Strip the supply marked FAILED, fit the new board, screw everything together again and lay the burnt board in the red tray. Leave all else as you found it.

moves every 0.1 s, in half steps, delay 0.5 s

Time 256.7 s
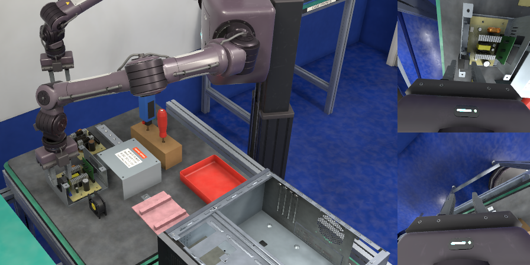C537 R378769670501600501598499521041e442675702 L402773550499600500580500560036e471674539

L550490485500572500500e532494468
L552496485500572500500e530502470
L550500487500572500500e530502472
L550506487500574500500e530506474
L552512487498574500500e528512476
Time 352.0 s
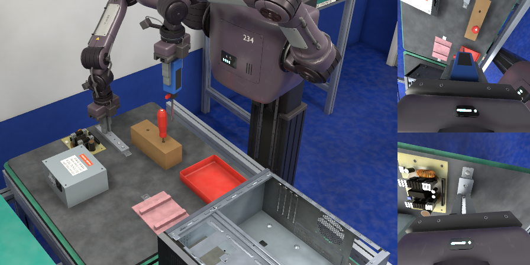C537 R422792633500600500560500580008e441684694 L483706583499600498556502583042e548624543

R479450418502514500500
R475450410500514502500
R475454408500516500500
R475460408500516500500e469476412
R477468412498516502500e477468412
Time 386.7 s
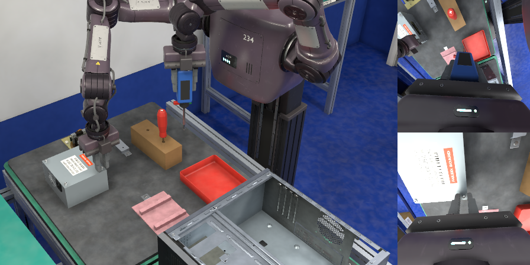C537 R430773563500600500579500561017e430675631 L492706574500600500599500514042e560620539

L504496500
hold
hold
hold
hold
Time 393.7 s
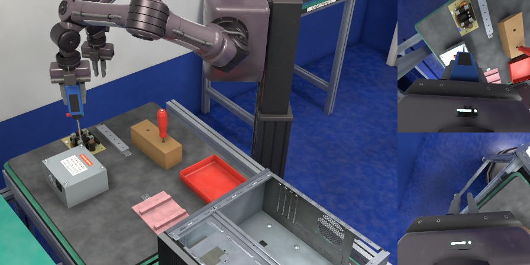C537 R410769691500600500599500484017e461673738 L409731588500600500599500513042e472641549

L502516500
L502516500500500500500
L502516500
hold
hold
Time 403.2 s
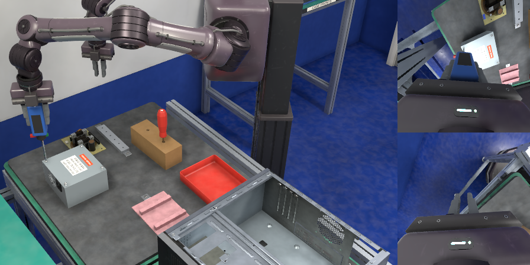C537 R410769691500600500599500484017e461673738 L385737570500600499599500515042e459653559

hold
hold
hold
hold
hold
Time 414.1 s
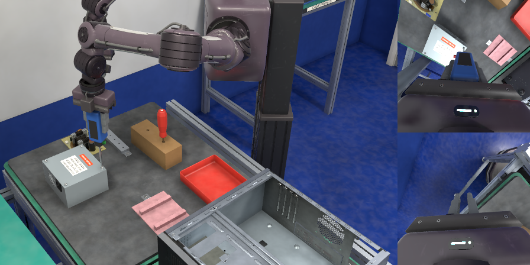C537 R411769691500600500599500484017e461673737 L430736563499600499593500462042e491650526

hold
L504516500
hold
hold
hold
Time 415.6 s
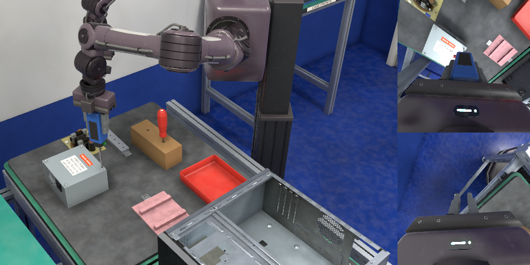C537 R410769691500600500599500484017e461673737 L430737563499600499593500463042e491650526

hold
L504514500
hold
hold
hold
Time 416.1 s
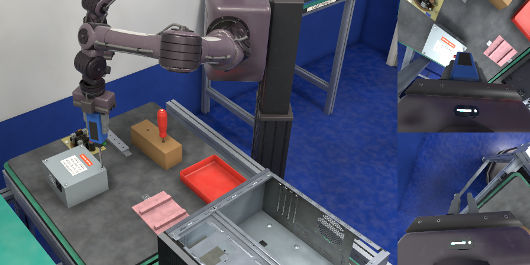C537 R410769691500600500599500484017e461673737 L430737563499600499593500464042e491650526

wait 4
R506488480484494498500 L504506500
R513474456466486493500 L504500500502502500500
R519464436450480491500 L504498502502494500500
R525456420438476491483 L504494502502486500500
R529452414430474493500 L504484502502488500500
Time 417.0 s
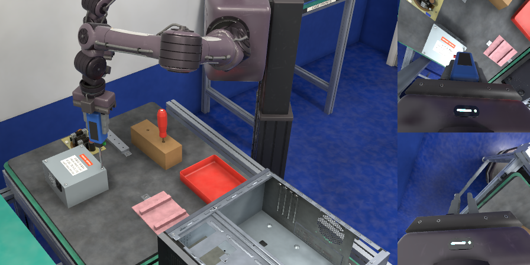C537 R411769691500600500599500484017e461673737 L430737563499600499593500463042e491650526

R529450414426474497500 L504474506500496500500
R527450416428478499500 L504472524500510500500e490478518
R525452422430482501500 L503478544500520500500e482474526
R521462434444486503500 L503484568500532500500e469474536
R519474442462492503500 L503490588500542500500e459474543
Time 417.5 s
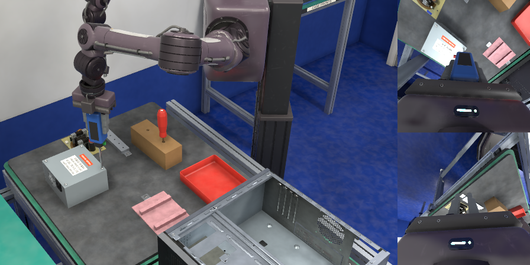C537 R415760672511589455599490506017e467677747 L430736563500600500595500469042e492651525

R519486434480496502500 L503494596500546500500e453472553
R521496426492498500500 L505498598500548502500e453476557
R521498432 L505500598500548502500e453480559
R517498448 L505502598502548500500e453482565
R510498472500502500500 L504502600502548500500
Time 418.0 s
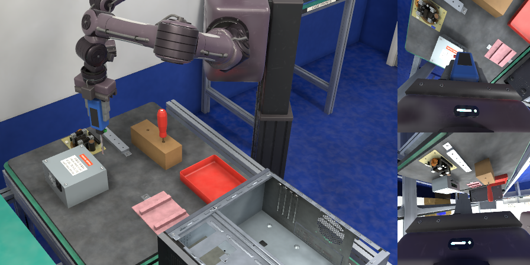C537 R421749652521553418597500525000e471689751 L430731577500600500586500449042e487644532

R504500494 L503504598500546500500
L505506590500542500500
L503506578502538500500
L503506554502528502500
L504506532500516502500
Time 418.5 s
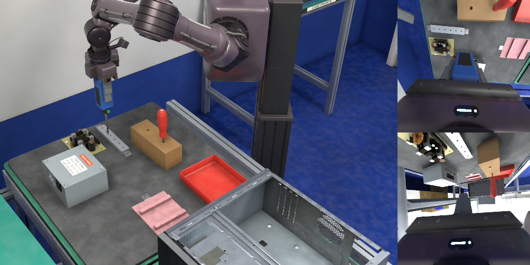C537 R426748637522550416597500525000e468692747 L430732604499600500554500416042e475639548

L502504512500508500500
hold
hold
hold
hold
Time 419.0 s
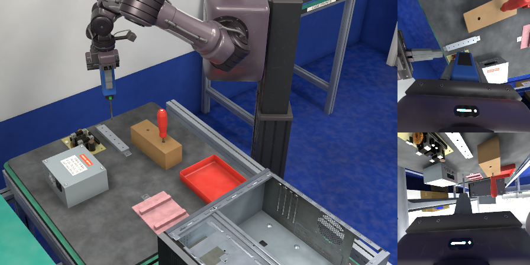C537 R425748638522550416597500525000e468693747 L430735623499600500526500403042e467638562

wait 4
R504500500 L502496498
hold
hold
R502498500
hold
R502498496
R506498484
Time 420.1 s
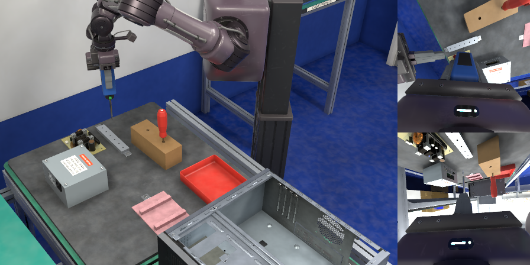C537 R426748638522550416597500525000e468693747 L429735623500600500525500403042e467638562

R510498472
R510498468
R508498470e486498484
R508498474 Le502496506
R508498480
R506498488 L502496502
R502498498
R498498512
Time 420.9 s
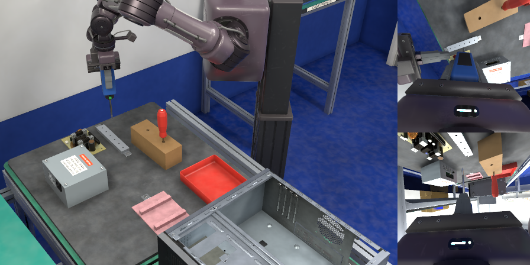C537 R427748632522550416597500525000e466693744 L429735623500600500525500403042e467638562

R496498524
R496500528
R498498524
R500498514
hold
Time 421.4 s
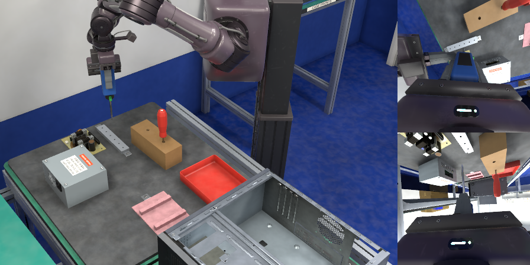C537 R428748629522550416597500525000e465693743 L429735623500600500525500403042e468638562

hold
hold
hold
R498498520 L512494498500484500500
R491500540504498502500 L520492496500466500500
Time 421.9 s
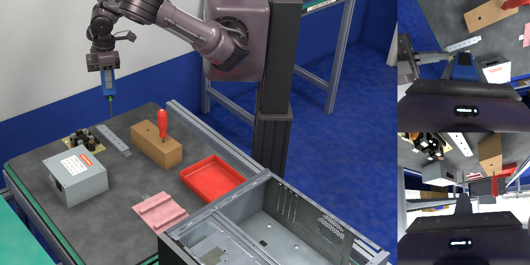C537 R426748635522550416597500525000e467692746 L429735623500600500525500403042e468638562

R483512542514496510500 L530494494500450500500
R473528534528492518500 L536494493500438500500
R461546533546488525500 L540496491500432500500e502508482
R451558541558482531500 L538496489500430500500e502508482
R445564547564478533500 L538496491500428500500e500510482
R445566551566476531500 L540498491500428500500e500512482
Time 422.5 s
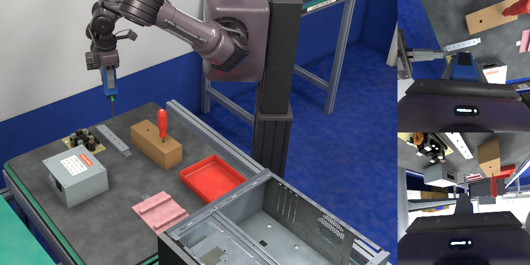C537 R424748640522552418597501526000e468690747 L432734622500600500541500409042e468639560

R447566553566476529500 L542498493500428500500e502512482
R449560551564476525500 L542498493500428500500e502512484
R459548541552480517500 L540498495500428498500e500510486
R472536528536486511500 L540500495500428498500e502506488
R488522516518494506500 L540500495500428500500e512492492
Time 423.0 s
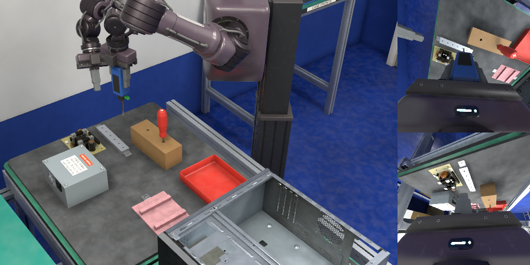C537 R411763652513588454589510544000e456676729 L442734620499600500588501453042e469641554

R500508506506498504500 L540500495500430500500e512490492
L536500497500436500500e504500492
L530502498500444500500e500508492
L522504496500460500500e498508496
L514504496500478500500
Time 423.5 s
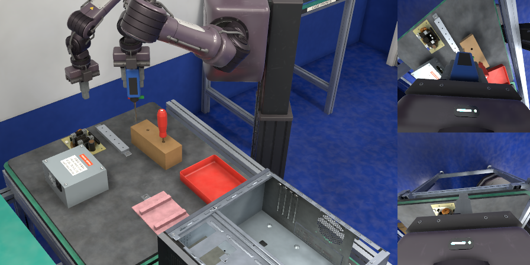C537 R400777662501600499579500562000e450674708 L453735618500600500598500520042e471642550

R502498500 L508500500500490500500
hold
hold
hold
hold
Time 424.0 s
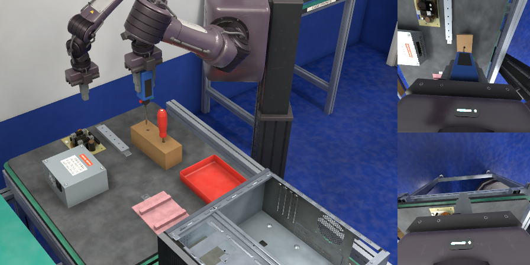C537 R400777663500600500579500562000e450673707 L460736617500600500577500564042e472643548

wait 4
R502498502 L502498502
R502498504 L502498504
hold
R504498502 L504496502
hold
L502498500
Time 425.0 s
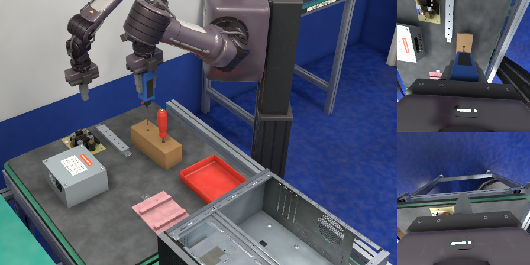C537 R400777662500600500579500562000e450673707 L461736617500600500575500566042e472643548

L502510502
L502524504
L500528504
L500528502
L502532502
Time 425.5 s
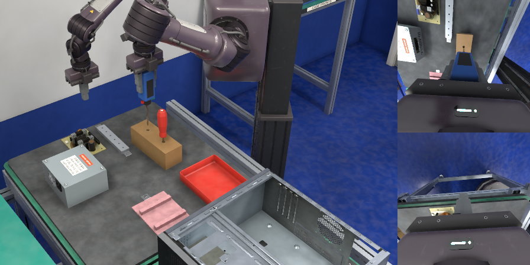C537 R400777663500600500579500562000e450673708 L461736617500600500575500566042e471643548

L502538502
L502546502e482520512
L502548502e482522514
L502540502e484522510
L502526502
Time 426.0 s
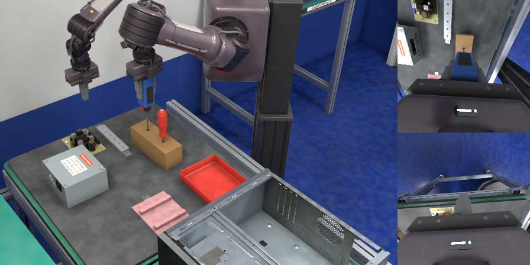C537 R400777663500600500579500562000e450673708 L460745618500600499575500566042e467647550

L502512502
hold
hold
hold
hold
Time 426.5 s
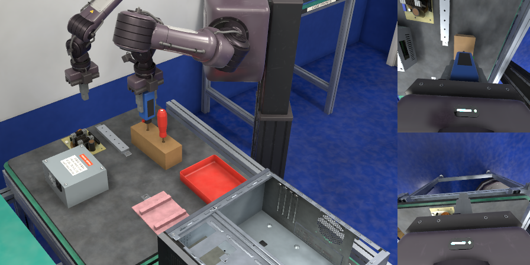C537 R400777663500600500579500562000e450673708 L460757618500600499575500566042e462653553

L502500502502500502524
hold
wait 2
L502500500500500500500
hold
L502486500
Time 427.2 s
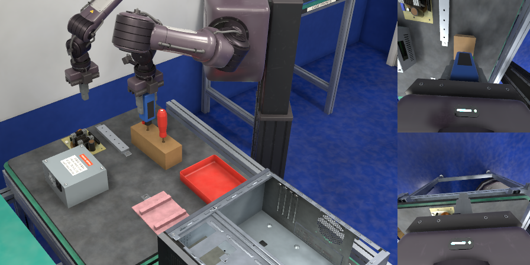C537 R400777663500600500579500562000e450673708 L460757618500600499575501566042e462653553

L502462502
L504438502
L504418500e532460482
L502418500e534460485
L502436500e526472488
